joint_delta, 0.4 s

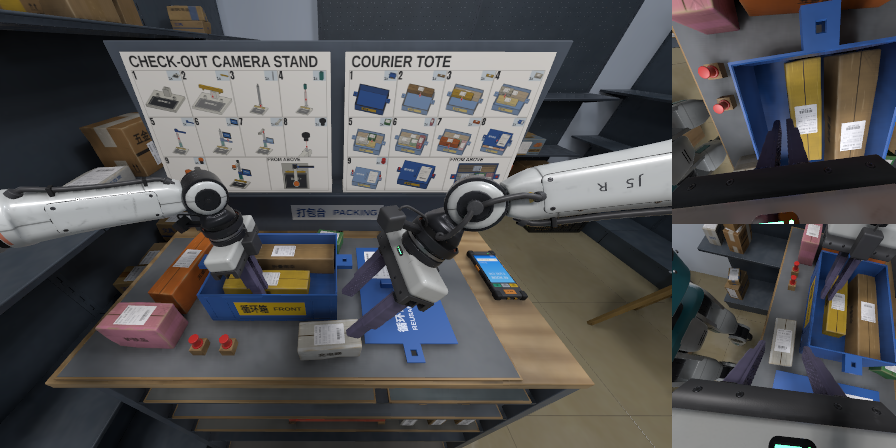R joints 123 38 -127 119 -51 38 -39, 377 -30 141, -4 53 -85, 100 8 0, 69. L joints 96 44 -102 100 97 -75 -36, 471 176 69, 1 -14 -99, 100 0 0, 10. Torso joints 385. Base. Head 0 38. Camera 156 0 506, 79 0 -62, 0 -100 0

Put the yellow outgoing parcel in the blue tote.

L500503501506500498503490 B500500500
